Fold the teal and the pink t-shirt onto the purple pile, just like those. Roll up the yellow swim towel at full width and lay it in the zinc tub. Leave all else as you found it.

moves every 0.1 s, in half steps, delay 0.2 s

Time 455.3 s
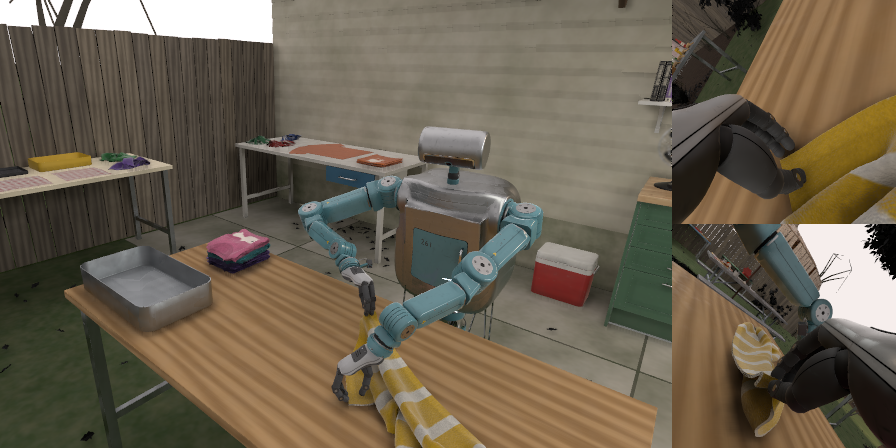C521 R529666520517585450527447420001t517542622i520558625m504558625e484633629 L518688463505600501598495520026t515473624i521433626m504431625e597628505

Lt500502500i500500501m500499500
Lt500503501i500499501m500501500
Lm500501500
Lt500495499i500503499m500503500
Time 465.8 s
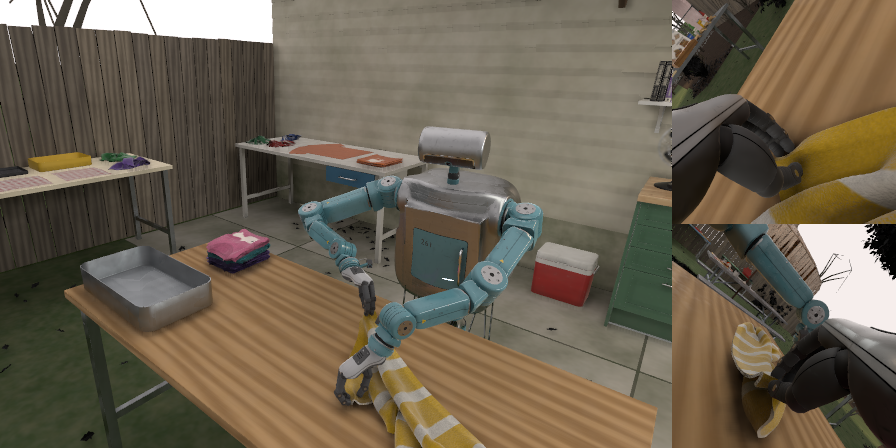C521 R529666520517585450527447420001t517542622i520558625m504558625e484633629 L518691463504600501592496538015t516465621i520438623m504433624e603633502

hold
Lt500501500m500502500
Lt499502501m500502500
Li501500500m500501500
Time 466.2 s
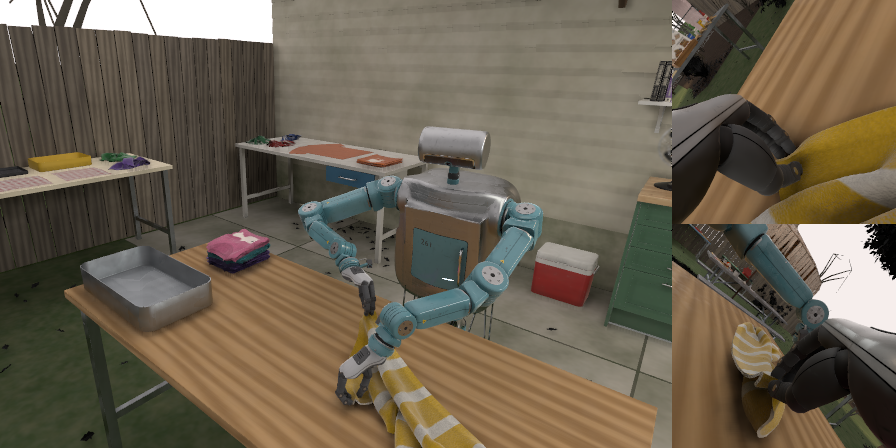C521 R529666520517585450527447420001t517542622i520558625m504558625e484633629 L519691463504600501592496538013t516465622i520439624m504435624e603633502

Lt499504501i501498500
Lt500502501
Lt500497500i500502500m500501500
Lt501491498i499506499m500503499
Lt501490497i499507498
L502500501t501490497i500507498m500504499
hold
